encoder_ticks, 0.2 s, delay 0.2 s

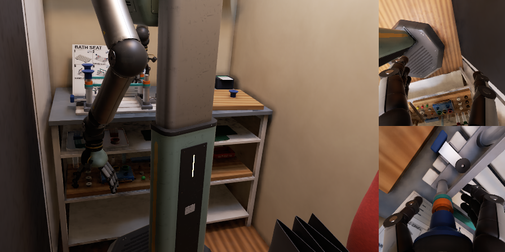R joints 80 34 -110 84 -64 -6 26, 544 -223 929, 2 0 -100, -40 92 -1, 79, tips 0 -50 145, 23 48 147, 0 47 146, -23 47 147. L joints -48 1 0 95 0 -47 -131, 75 251 670, 0 2 -100, 66 75 2, 126, tips 0 76 145, 23 -74 147, 0 -74 147, -23 -74 147. Torso joints 910. Base. Camera -900 644 1301, 71 -61 -35, -63 -78 6
2963,2439,799,3005,1323,1977,2347,79,0,-50,145,23,48,147,0,47,146,-23,47,147,1503,2063,2051,3130,2051,1509,558,126,0,76,145,23,-74,147,0,-74,147,-23,-74,147,910,0,0,2048

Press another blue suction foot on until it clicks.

2999,2453,819,3044,1273,1991,2371,84,0,-51,145,23,50,147,0,50,146,-23,49,147,1502,2063,2051,3130,2051,1511,558,126,0,76,145,23,-74,147,0,-74,147,-23,-74,147,910,0,0,2048
